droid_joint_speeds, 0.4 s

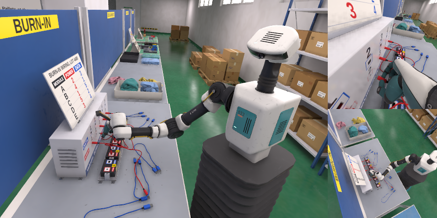R joints 20 32 81 -15 -92 119, 466 -586 951, 42 -24 -88, -50 -87 -1, 0, tips 19 36 106, 19 56 108, 7 46 62, -10 43 55, -22 42 51. Torso joints 402. Base. Camera 733 376 1619, -52 -73 -44, -84 54 8

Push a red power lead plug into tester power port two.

[0.00, 0.00, 0.00, 0.00, 0.00, 0.00, 1.00, -0.003, -0.025, 0.015, -0.005, 0.020, 0.015, 0.000, 0.000, 0.000, 0.000, 0.000, 0.000, 0.000, 0.000, 0.000, 0.000, 0.000, 0.000, 0.000]
